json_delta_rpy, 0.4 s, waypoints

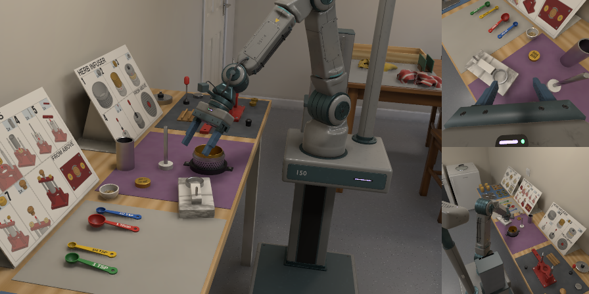R 423 -371 112, 49 -38 -78, -58 -81 3, 75. Base. Camera 1668 -102 651, -91 -14 -39, -17 98 4

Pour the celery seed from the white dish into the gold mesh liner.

{"arm": {"position": {"x": 90.1, "y": -74.8, "z": -9.5}, "rotation": {"roll": -5.0, "pitch": -8.3, "yaw": -17.1}}, "base": {"forward": -0.1, "left": 0.0, "turn_left": 0.0}}
